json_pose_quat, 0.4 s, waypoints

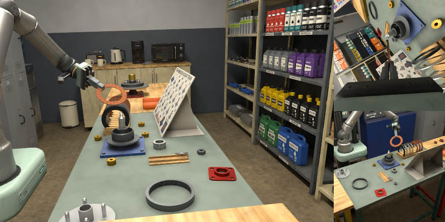R 316 435 1052, 77 -43 -47, -22 51 -83, 2. Base. Camera 474 -727 1247, 10 96 -26, 99 -11 -3
{"arm": {"position": [0.316, 0.435, 1.052], "rotation": [0.331, -0.301, 0.804, -0.392], "gripper": 0.002}, "base": [0.000, 0.000, 0.000]}

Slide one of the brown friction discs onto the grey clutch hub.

{"arm": {"position": [0.347, 0.329, 1.004], "rotation": [0.349, -0.407, 0.644, -0.546], "gripper": 0.000}}
